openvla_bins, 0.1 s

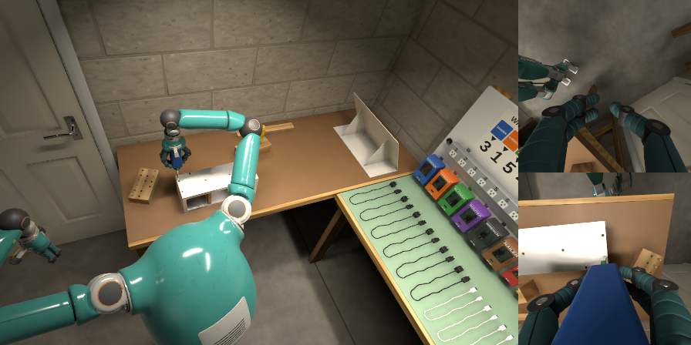R -342 -44 1254, -12 62 77, -92 21 -32, 35, tips 0 -26 145, 12 25 146, -12 27 146. L -718 282 1031, -13 63 77, -95 -30 9, 14, tips 0 16 146, 12 -15 147, -12 -15 147. Base. Camera 1234, 12 -63 -77

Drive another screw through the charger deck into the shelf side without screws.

128 128 128 128 128 128 42 128 128 128 128 128 128 128 128 128 128 128 128 128 128 128 29 128 128 128 128 128 128 128 128 128 128 128 128
